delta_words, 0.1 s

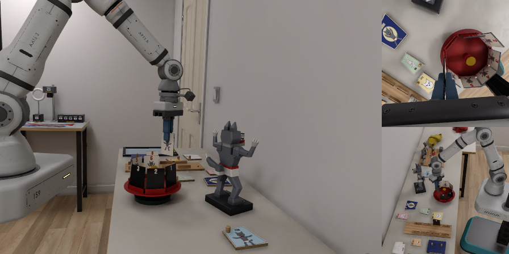R -72 157 903, 0 100 0, -52 0 -85, 2. Camera 351, 1 13 99, 100 -5 0

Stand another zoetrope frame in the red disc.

R right 2 down 42 near 1 tipaway 0 close 2
